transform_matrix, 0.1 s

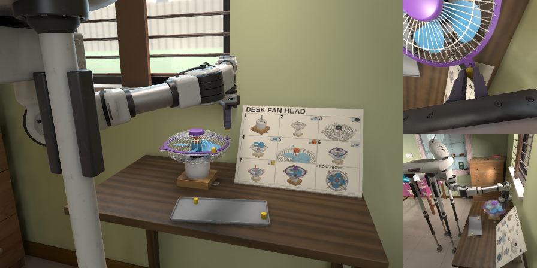R 826 -250 968, 0 0 -100, 89 45 0, 14. Base. Camera -284 -505 1234, 92 30 -26, 30 -95 -2
matrix: -0.450 0.893 -0.004 0.826 0.893 0.450 -0.001 -0.250 0.001 -0.004 -1.000 0.968; gripper: 0.014
base: 0.000 0.000 0.000

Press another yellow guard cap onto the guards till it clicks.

matrix: -0.452 0.892 -0.004 0.826 0.892 0.452 -0.001 -0.250 0.001 -0.004 -1.000 0.956; gripper: 0.000
